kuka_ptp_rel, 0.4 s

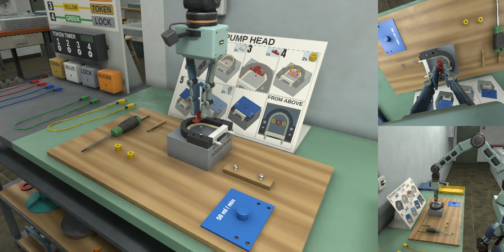R joints 15 37 12 93 -10 50 1, 562 -59 941, 1 0 -100, 0 100 0, 16. Torso joints 377. Base. Camera 65 -375 1191, 73 51 -45, 57 -82 0

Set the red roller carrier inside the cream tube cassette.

PTP_REL {A1 0.78, A2 0.72, A3 0.64, A4 -0.50, A5 -0.12, A6 0.13, A7 -0.49}
GRIP(9.8)
